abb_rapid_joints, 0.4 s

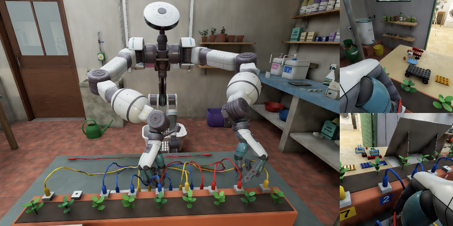R joints 98 21 -95 72 38 -67 119, 935 -30 81, 25 29 -93, 71 -70 -3, 0, tips 23 45 154, 26 67 156, 8 54 89. L joints 109 38 -105 70 53 -45 110, 996 267 159, 32 -39 -87, -71 -70 5, 0, tips 20 -49 153, 25 -68 156, 9 -54 89. Torso joints 482. Base. Camera 1457 -14 602, -92 5 -39, 5 100 0
T_ROB_R: MoveAbsJ [98.3,20.7,-95.2,72.2,38.0,-67.0,119.5], vmax, fine, tool0;
T_ROB_R: g_MoveTo 0.0;
T_ROB_R: Set_thumb [22.6,45.3,153.7];
T_ROB_R: Set_index [25.5,66.8,155.6];
T_ROB_R: Set_middle [8.4,54.0,88.9];
T_ROB_L: MoveAbsJ [109.4,37.7,-105.5,70.0,53.2,-45.1,110.0], vmax, fine, tool0;
T_ROB_L: g_MoveTo 0.0;
T_ROB_L: Set_thumb [20.1,-48.8,152.8];
T_ROB_L: Set_index [24.9,-68.5,155.6];
T_ROB_L: Set_middle [8.8,-54.5,89.1];
Set_torso [481.5];
Set_base [0.0,0.0,0.0];

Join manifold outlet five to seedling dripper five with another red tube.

T_ROB_R: MoveAbsJ [98.5,20.7,-94.7,72.4,38.7,-67.8,118.6], vmax, fine, tool0;
T_ROB_R: Set_thumb [22.2,52.6,151.8];
T_ROB_R: Set_index [26.2,59.3,153.0];
T_ROB_R: Set_middle [8.4,54.2,89.3];
T_ROB_L: MoveAbsJ [109.7,37.8,-105.4,70.1,53.4,-45.3,109.7], vmax, fine, tool0;
T_ROB_L: Set_thumb [22.0,-54.2,151.2];
T_ROB_L: Set_index [26.0,-60.9,153.2];
T_ROB_L: Set_middle [8.8,-54.5,88.6];
Set_torso [480.0];
Set_base [0.1,0.1,0.0];
